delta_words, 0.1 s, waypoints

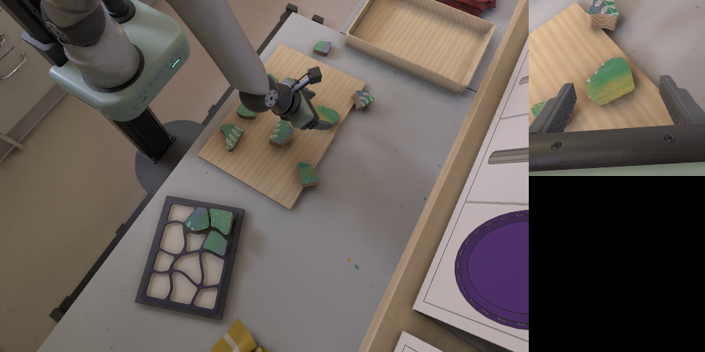R 118 665 406, 64 72 26, 38 -1 -92, 86. Camera 758, -3 94 33, 100 3 0

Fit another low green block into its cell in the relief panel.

R right 16 down 15 away 19 ccw 4
